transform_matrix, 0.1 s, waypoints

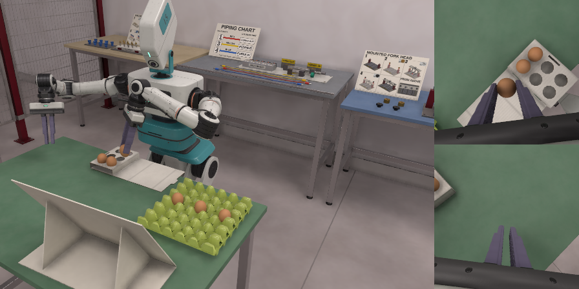R 475 -304 889, 30 25 -92, 65 -76 0, 13. L 400 52 922, 25 -17 -95, -59 -81 -1, 40. Base. Camera 1399 988 1613, -79 -41 -45, -48 88 4
right matrix: 0.704 0.646 0.297 0.475 0.596 -0.764 0.249 -0.304 0.387 0.002 -0.922 0.889; gripper: 0.013
left matrix: 0.771 -0.587 0.248 0.400 -0.561 -0.810 -0.172 0.052 0.302 -0.006 -0.953 0.922; gripper: 0.040
base: 0.000 0.000 0.000

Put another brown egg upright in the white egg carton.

right matrix: 0.702 0.648 0.296 0.475 0.598 -0.762 0.249 -0.304 0.387 0.003 -0.922 0.890
left matrix: 0.692 -0.687 0.223 0.363 -0.653 -0.727 -0.214 -0.050 0.309 0.003 -0.951 0.913; gripper: 0.037
